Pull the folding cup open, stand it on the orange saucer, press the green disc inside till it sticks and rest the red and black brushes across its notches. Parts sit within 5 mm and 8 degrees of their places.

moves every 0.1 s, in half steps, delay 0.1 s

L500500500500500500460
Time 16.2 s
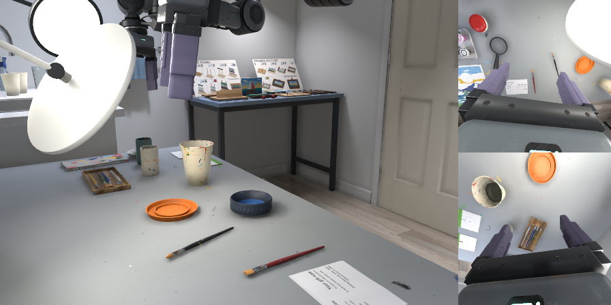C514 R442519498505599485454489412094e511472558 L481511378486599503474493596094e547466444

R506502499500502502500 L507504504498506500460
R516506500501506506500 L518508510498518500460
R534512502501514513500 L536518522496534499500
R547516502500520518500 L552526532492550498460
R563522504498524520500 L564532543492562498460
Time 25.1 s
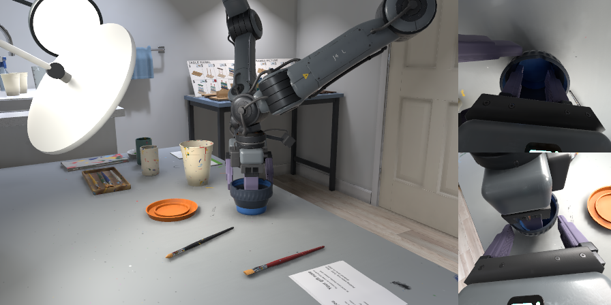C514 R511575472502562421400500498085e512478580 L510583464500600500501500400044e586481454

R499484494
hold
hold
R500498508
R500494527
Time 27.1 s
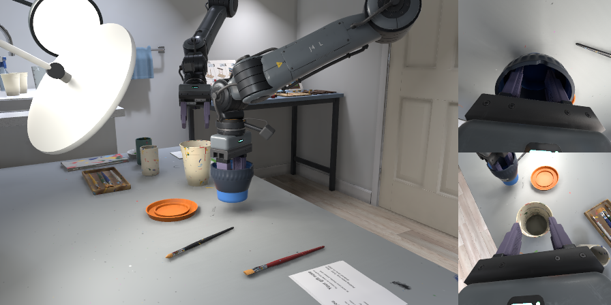C514 R472548527504575434401497490054e494453629 L499575465500600500437500422044e575481446

R431506587527488506500e512494503 L480500499500538498500
R429506588529488507500e509502496 L480500499500536498500
R427504588529488507500e502510492 L478500499500536500500
R429504588527488506500e489512493 L480500499500536500500
R429506588528488504500e479512495 L480498499500538500500
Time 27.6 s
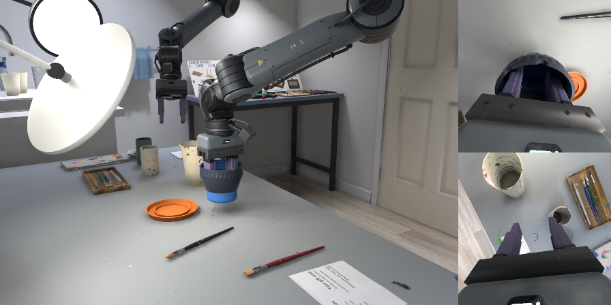C514 R453549551505590456403495477054e495451631 L493575465500600500414500449044e567481441

R426504590530488505500e470512495 L478498499500538500500
R427504588529488507500e476518490 L476500499500536500500
R427506588529488507500e484530480 L478500499500536500500
R429508588529488507500e483534474 L480500499500536500500
R432520585527490506500e469522485 L478500499500536500500
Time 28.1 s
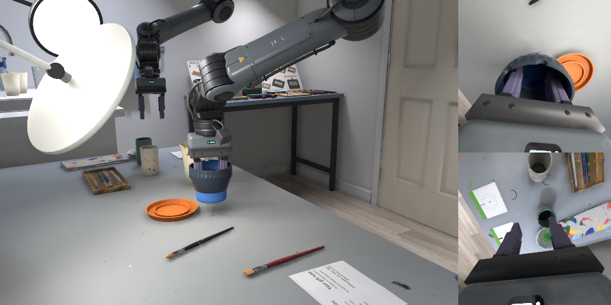C514 R432550576503598483406496465054e489456628 L487575464500600500401500483044e557479438

R437540580524490503500e456510494 L477498501500536500500
R446560566518492502500e457510492 L479498501502538500500
R461576545512496503500e466516486 L480500498500538500500
R478574526508498502500 L480500498500536500500
R491554514 L480500499500536498500
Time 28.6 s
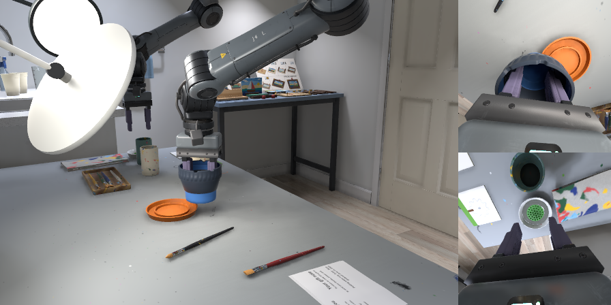C514 R418565593501600499409500459054e479461625 L481575464500600500402500519044e548477435

R497532505 L482500500500536500500
R500514502 L484498500500536500500
L485498501500538500500
L484500498500538500500
L486500499500536500500
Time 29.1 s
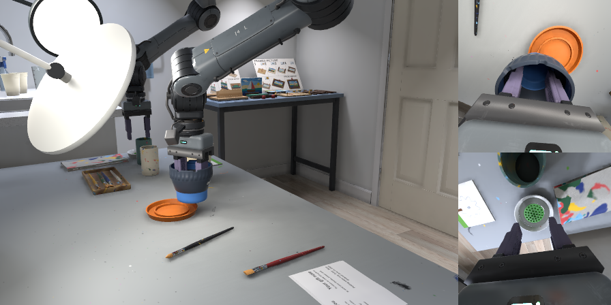C514 R417570595500600500409500458054e477463622 L476575464500600500415500552044e540474433

L485498501500536500500
L485500501500536500500
L488500499500536500500
L486500499500536500500
L486500499500538500500
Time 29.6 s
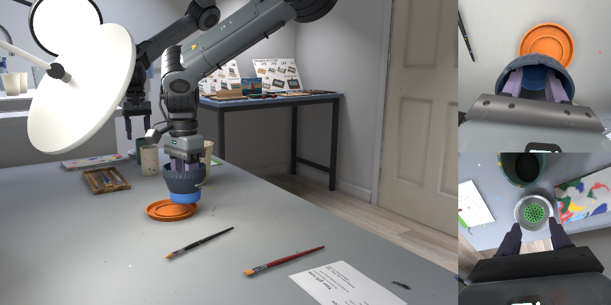C514 R417571595500600500409500458054e477463622 L472575464500600500438500578044e533471432

L485498501500538500500
L486498499500536498500
L486500499500536498500
L485500501500536500500
L487500501500536500500
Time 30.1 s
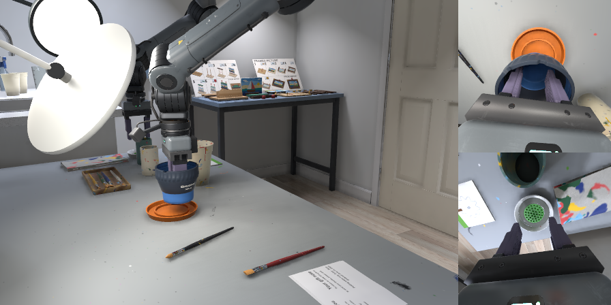C514 R417571595500600500409500458054e477463622 L469575464500600500466500594044e526467432

L485498501500536500500
L488498499500532500500
L490500498500526500500
L492500500500520500500
R500500500 L494500501500514500500
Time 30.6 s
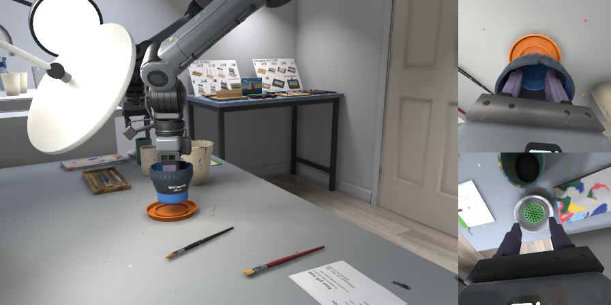C514 R417571595500600500409500458054e477463622 L465575464500600500499500600044e520464432

L498500500500508500500
hold
hold
hold
R500520498 L500510498
R502540498 L498520498
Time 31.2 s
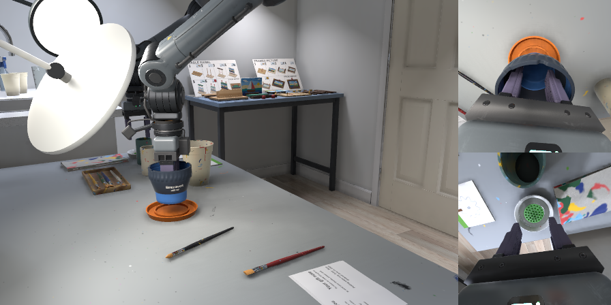C514 R417571595500600500409500458054e477463622 L465575464500600500504500600044e519464432

R504548499498500502500 L500522500
R502548500 L498520500
R502542500 L500520498
R498530498 L500516498
R500514500 L500508502
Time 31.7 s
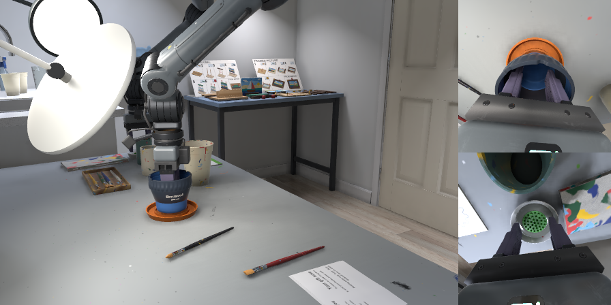C514 R417582595500600499409500458054e475467617 L465580463500600500504500600044e517465436

hold
hold
R500500500500500500484 L500500498500500500490
L500500498500500500490
R500500500 L500500500500500500490
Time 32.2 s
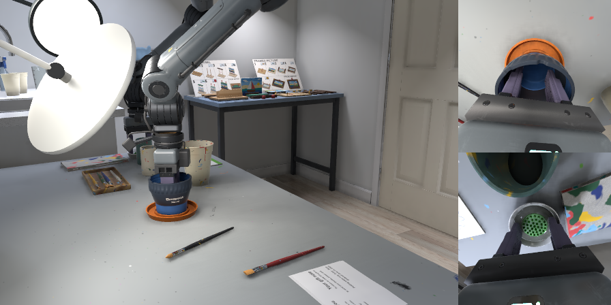C514 R417584595499600499409499458054e474468617 L465582464500600500504500600044e517465437

hold
hold
L500500500500500500494
hold
hold
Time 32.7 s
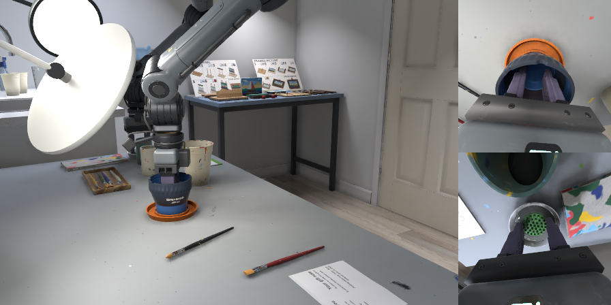C514 R417584595499600499409499458044e474468616 L465582464500600500504500600034e517465437

hold
hold
R500498500 L500496500
R500486500 L500480500
R500468500 L500460500
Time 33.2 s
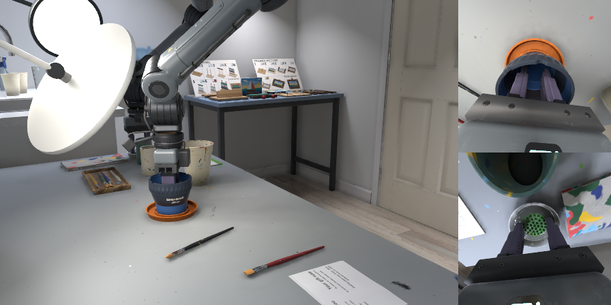C514 R417584595499600499409499458044e474468617 L465582464500600500504500600028e517465437

R500450500e509480525 L500436500
R500434500 L500420500
R498416500 L498430500
R500410500 L500452500
R502428502 L502478500
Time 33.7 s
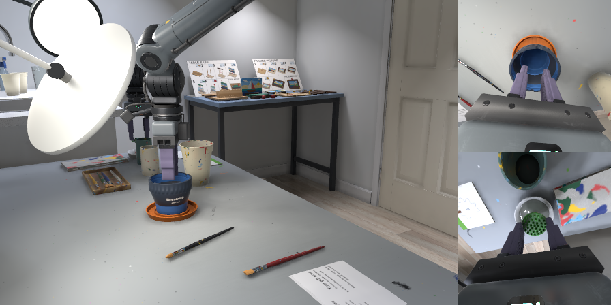C514 R417569594499600499409499458044e478462623 L464565463500600500504500600028e520461427

R502452502500500498500 L500494500
R500476500
hold
hold
hold
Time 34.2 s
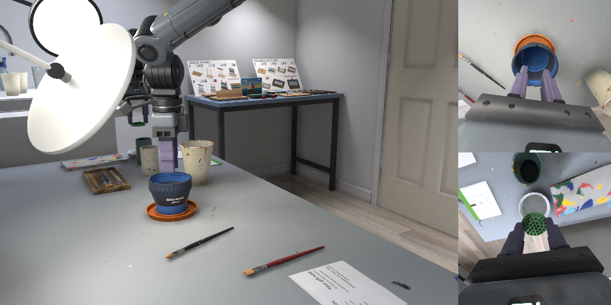C514 R417557595500600500409500458044e480459626 L465562464500600500504500600028e520460426

hold
hold
hold
hold
hold
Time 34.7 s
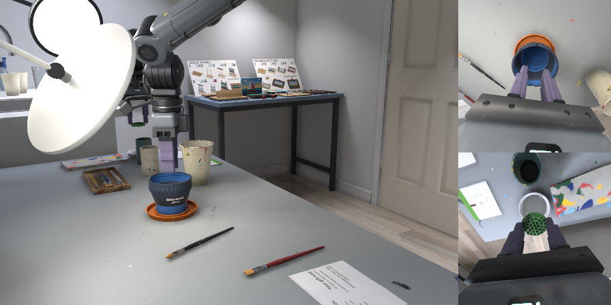C514 R417557595500600500409500458044e480459626 L465562464500600500504500600028e520460426

R501500496 L500500498500498502512
R506500483 L506500493499496506500
R514500464 L513500487498494510500
R524500438500502500500e518526473 L522502476496490518500
R530500414e538550443 L530502468495486523500
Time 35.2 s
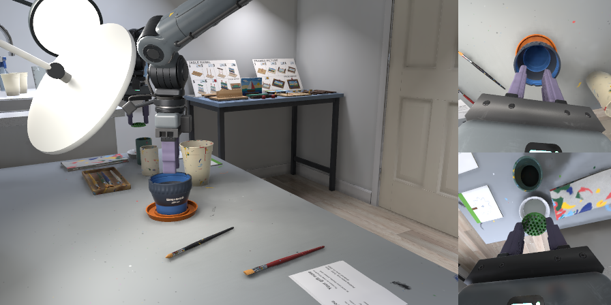C514 R419557591500600500409500458044e480460625 L466562462496600499501501600039e524460423

R535502399500502500500e554564416 L539500462494484527500
R536502397500504500500e561564401 L540500458493482531500
R536500397e562554399 L540500458493480531500
R536500397500502500500e558538406 L540498458493480531500
R536500397500504500500e544520434 L540498458491482533500
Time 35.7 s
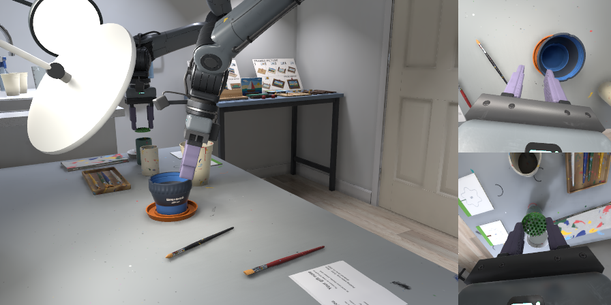C514 R428557565500600499408500461044e495475603 L476562452472595490484506599040e545458410

R537500398 L541498456491482533500
R537498400500502500500e503504488 L541498456493480533500
R535498399500502500500e487506495 L541498456493480533500e543504501
R536500397500502500500e475508494 L543498456493482531500e558522517
R535500399500504500500e467512491 L543498454491482531500e562530526
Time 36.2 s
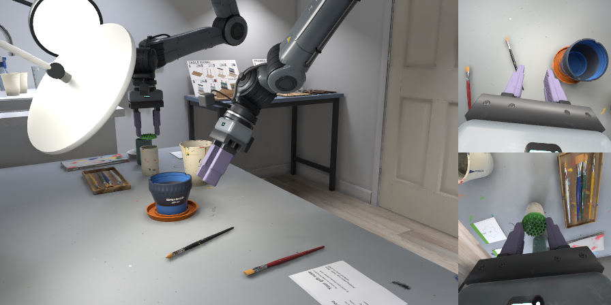C514 R438557536500600500407500463044e499479593 L487562440448582476464505593040e559455405

R536500397e463514481 L546498449491480533500e551530530
R536500397500502500500e459516472 L551502446491482533500e552528532
R537500398500502500500e459518462 L563514440492486525500e555520529
R537500398498504500500 L577528433495492515500
R536500397 L577536431496496507500
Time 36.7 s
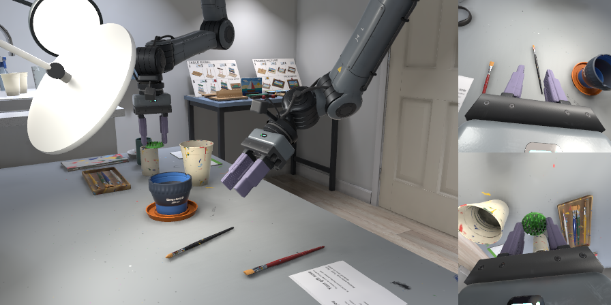C514 R448557508500600501406500466044e488483586 L502563426434564461448500586040e575461413

R536498397500502500500 L574538435
R536498397500502500500 L569536442
R536500397500502500500 L563534449
R534500403500504500500 L548526462
R530498412e497498423 L530516476
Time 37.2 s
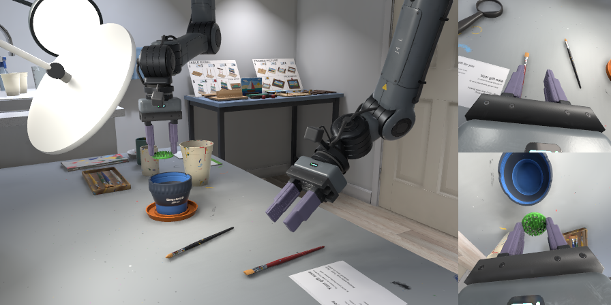C514 R459557479500600501405500468044e479486566 L522572409432561458447499585040e583461415

R523498433e505496440 L513508489
R516498456e503494462
R506500481
hold
hold
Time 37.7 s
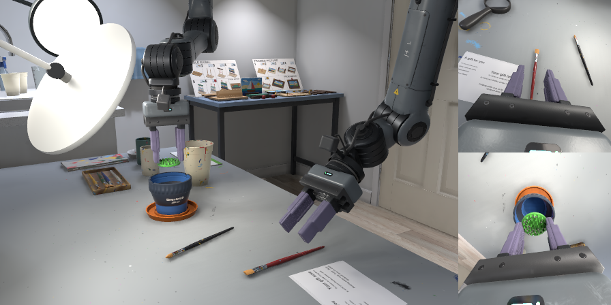C514 R464557464500600501405500470044e478485551 L525574406433561458447499585040e584461416

hold
R500518502 L497508497500500500482
R500538502498502500500 L491518496
R500560502 L486526497500498500500
R502574502 L484530496498498498500
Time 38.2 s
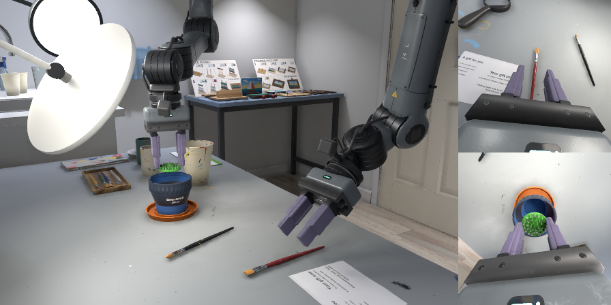C514 R464561464500600500405500470044e479485551 L525576405433561458447499585040e583463417

R502566502 L488530497
R500550500 L494524499
R500536502 L498518500
R500526500 L498514498
R500514500 L498510500
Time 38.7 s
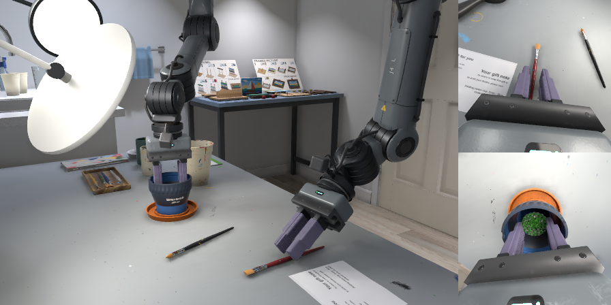C514 R464577464500600500404500470044e479484545 L522584404434562457446500584022e579468422

hold
L502500500
R500500500500500500510 L502500500500500500478
R500500500500500500504
hold
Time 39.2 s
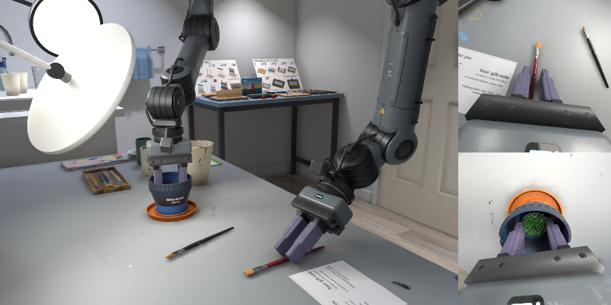C514 R464579464500600499404500470044e479484544 L522585404434562458446500584022e578469423

hold
hold
hold
hold
hold
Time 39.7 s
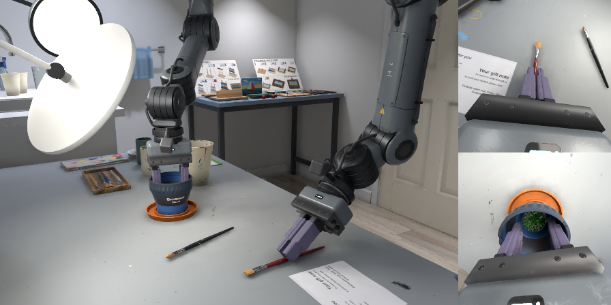C514 R464579464500600499404500470050e479484544 L522585405434562458446500584006e578469423

hold
hold
R500500500500500500490
R500500500500500500490
R500500500500500500480
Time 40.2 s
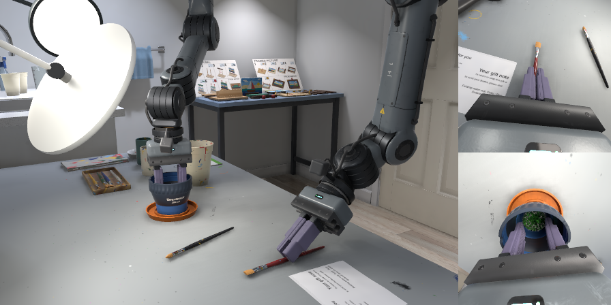C514 R464579464500600499404500470037e479484544 L522585404434562458446500584006e578469423

hold
hold
hold
hold
hold
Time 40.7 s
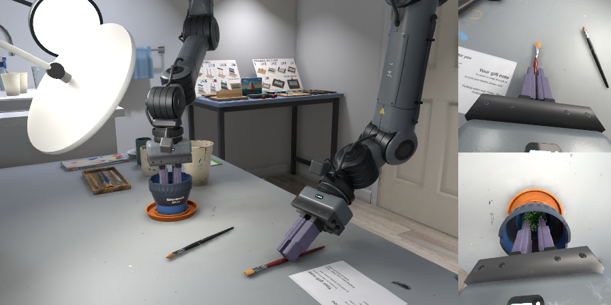C514 R464579464500600499404500470017e479484544 L522585404434562458446500584006e578469423

L500498500
R500506500 L500488500e499490485
R500514498 L500476498e503482476
R499516496 L498462498e511472468
R500516498 L500456500
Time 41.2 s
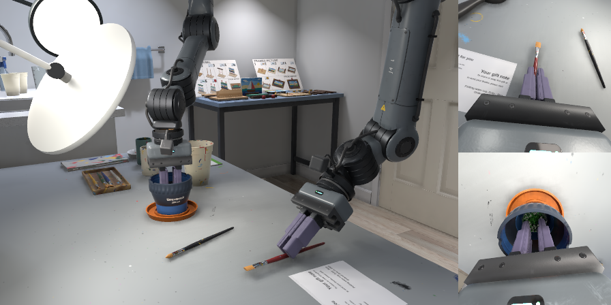C514 R464581464500600500404500470017e479484543 L522582404434562457446501584006e579467420

R502516500 L500462500
R500514500 L500472500
R500512500
L500496498
R500512500
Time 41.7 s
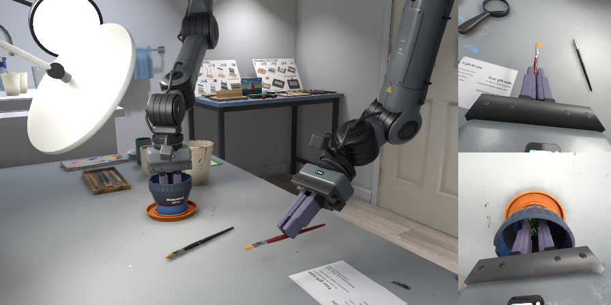C514 R464583464500600500404500470017e479483541 L522574404434562457446500584006e582460414

hold
hold
hold
hold
L502498498
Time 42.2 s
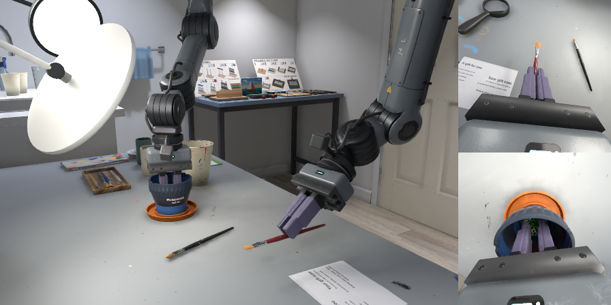C514 R464583464500600500404500470017e479483541 L522574404434561458446500584006e582460414

hold
hold
hold
R502496502 L492492508
R502476502 L479482520
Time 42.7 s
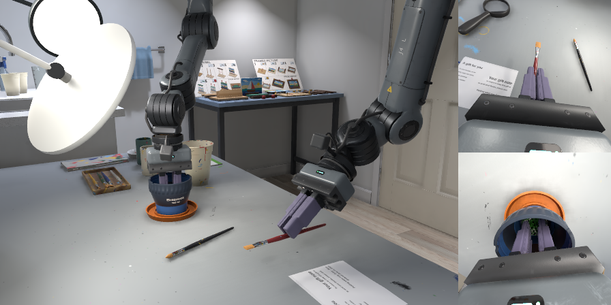C514 R464583464500600500404500470017e479483541 L522573404434561458446500584006e582460414

R500442500 L461470536500502500500
R498418500e499508541 L448462548500504500500
R499406504e496508544 L440456556500506500500
R499408506498500500500e501506539 L441454554500506502500
R501442504e499502524 L463472535
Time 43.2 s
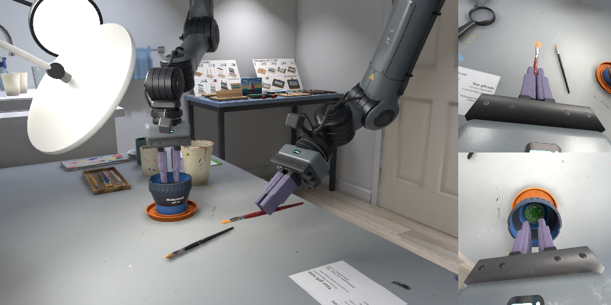C514 R464566464500600499404500470017e479485550 L511565415433562459449501586006e580458411

Re494500509
R500498500500500500523 L497498503
R499488520488504497500 L477488521502502500500
R498472547475506494500e540504587 L448476550502504500500e471508500
R496472565469506493500 L431482570500506500500
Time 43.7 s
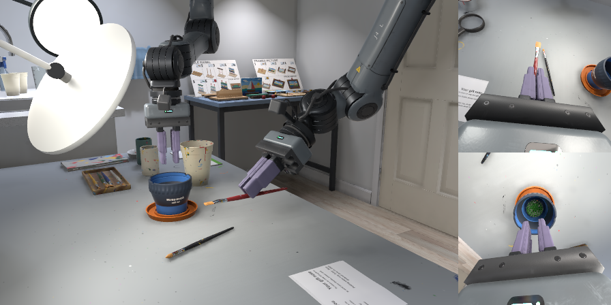C514 R464557466501600494404499472017e480486557 L504560420431561461450500587006e578458411

R494474562466506494500 L426494572500506500500
R497478561464508494500 L427502568500506500500
R494478562464508494500 L427504570500508500500
R494478564466508494500e610460523 L425504569500508500500e443530532
R494480564466508494500e587464507 L427504570500506500500e441528536
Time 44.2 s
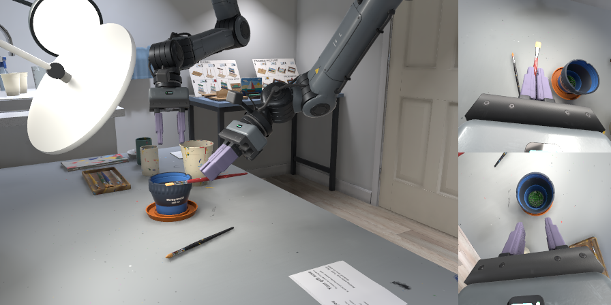C514 R463550483506593463402497479040e505481579 L484558440429561465456500590006e566466417

R493480566466508494500e560470507 L430504566500506500500
R496478565467508493500 L437504560500506500500
R496476563467506493500 L453502545500504500500
R496476563467506493500 L469500530
R497476561467506493500 L484502517500502500500
